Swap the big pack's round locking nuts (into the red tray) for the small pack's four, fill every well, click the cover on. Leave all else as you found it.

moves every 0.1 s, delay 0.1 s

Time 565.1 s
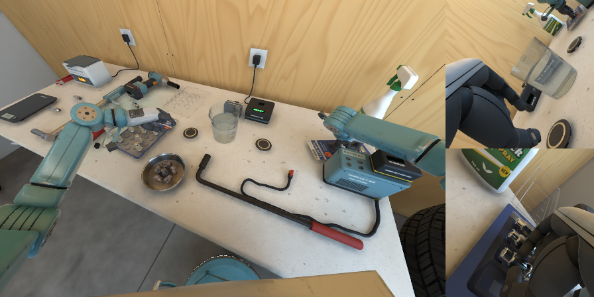C553 R621621346514599501599486501007t518531607i518562608m506544574e614557280 L445597355539584538417550475017t515476624i515431626m506457574e394584266 E496552

Rt499500498i500498498m500500499
Rt500502498m500500497
Rt500504499i501496499m500500497
Rt500503500m500500497
Rm500500497
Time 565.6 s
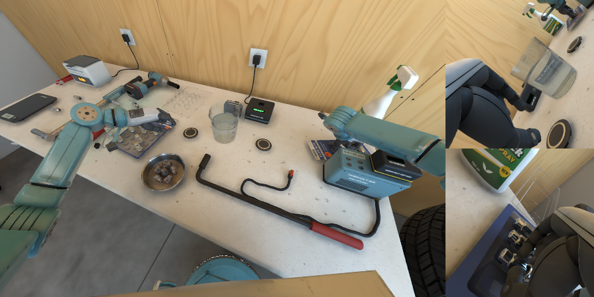C553 R621622346514599501599486501006t518531606i518561607m506544572e614557280 L445597355539584538417550475017t515476624i515431626m506457574e394584266 E496552

Rt500502499m500500497
Rm500500497
Rt500501499i500498499m500500499
Rt500499500i500499500m500500502
Ri500501500
Rt500498500i500502500
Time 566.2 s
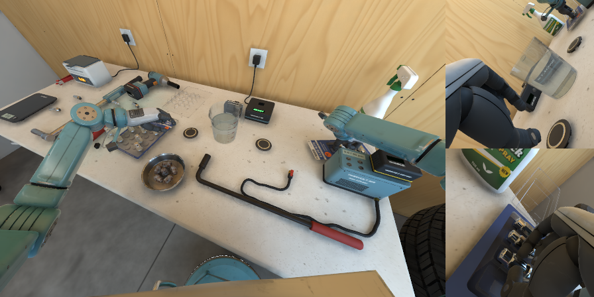C553 R621621346514599501599486502006t518532606i518561607m506544568e614557280 L445597355539584538417550475017t515476624i515431626m506457574e394584266 E496552

Rt500497500i500503500
Rt500496500i500504500
Rt499495500i499507500m500500502
Ri499507500m500500503
Ri498506501m500500503
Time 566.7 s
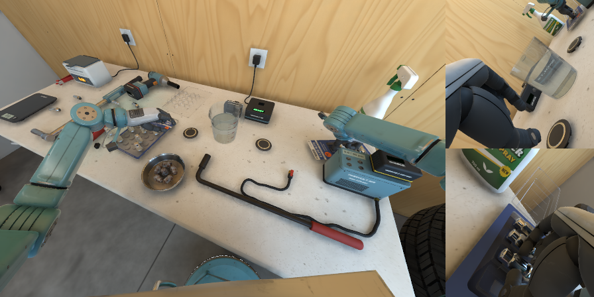C553 R621622346514599501599486502015t517526606i518568607m506544571e614557280 L445597355539584538417550475017t515476624i515431626m506457574e394584266 E496552

Ri499504501m500500502
R500498500
R500493500m500500501
R500485500i500499500
R500477500i500497500
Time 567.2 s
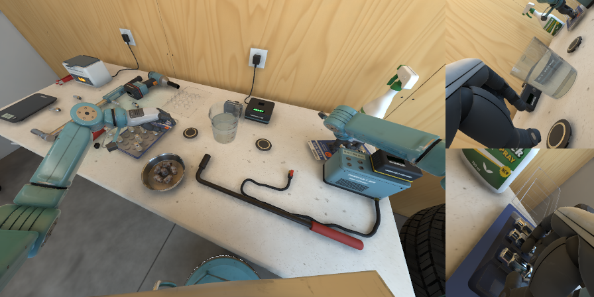C553 R621620346513599500599487502019t517525606i517573608m506544574e615556279 L445597355539584538417550475017t515476624i515431626m506457574e394584266 E496552

R501476500
R501482500
R500490500i500499500
R500495500
hold
